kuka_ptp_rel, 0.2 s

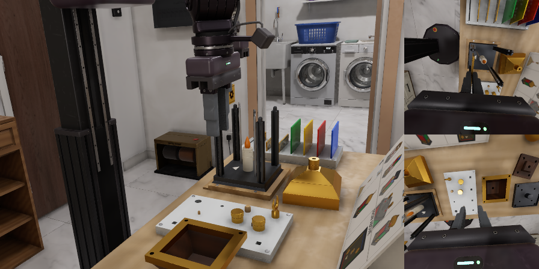R joints 88 48 -111 91 -67 -2 -46, 492 -265 206, 0 0 -100, 0 -100 0, 28. L joints 87 16 -109 104 -72 -8 87, 379 19 220, 0 0 -100, 100 -1 0, 3. Torso joints 943. Base. Camera 758 -798 376, -47 83 -29, 88 47 -6

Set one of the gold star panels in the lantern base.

L: PTP_REL {A1 -0.96, A2 -0.07, A3 -0.65, A4 -0.73, A5 0.77, A6 -0.85, A7 -0.43}
L: GRIP(0.1)
